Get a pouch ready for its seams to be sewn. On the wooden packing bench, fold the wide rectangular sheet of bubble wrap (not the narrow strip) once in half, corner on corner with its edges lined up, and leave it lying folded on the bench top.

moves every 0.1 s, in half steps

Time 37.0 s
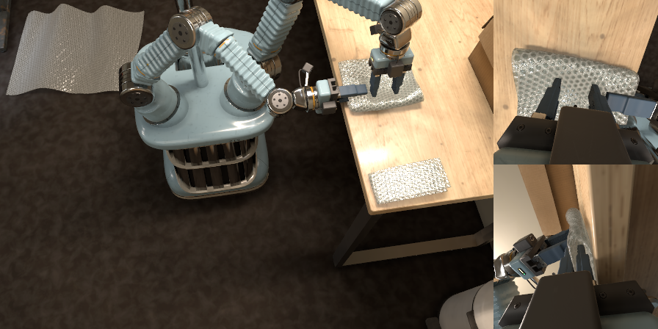C566 R570762417599500514501600500008e453746460 L583764416504597475401500486049e524731483

L503506455
L505508453
L503514468
L501520483
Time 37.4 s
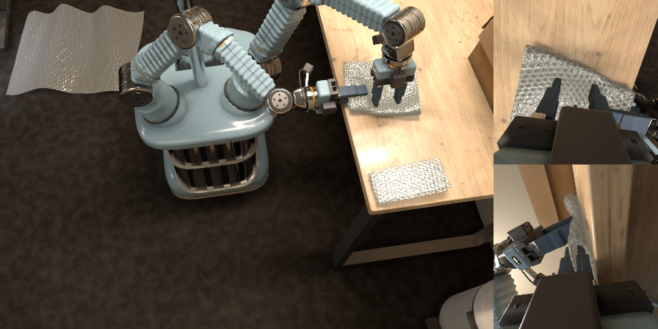C566 R570762416599500513500600500008e453746460 L583765409503597475401500486049e528732478

hold
L500514494500500500516
L496492493504500501500
R499502504 L485468492511500501540
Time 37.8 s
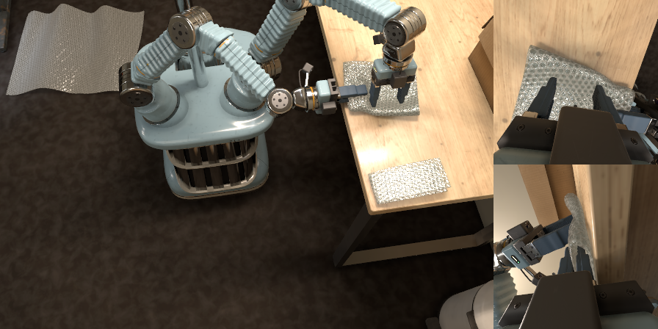C566 R570762416599500513500600500008e453746460 L583765409503597476401500486063e528732477

L471466492520500503531
L455472495525500505500
L458492500525500505500
L471504502518500503500
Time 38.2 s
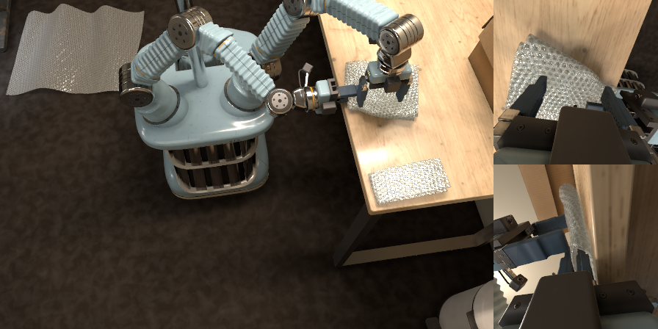C566 R570762416599499514501600500008e452746460 L577761408502600492401500487094e531733471

L484520501509500502500
L494534500
L498536501
L499536498
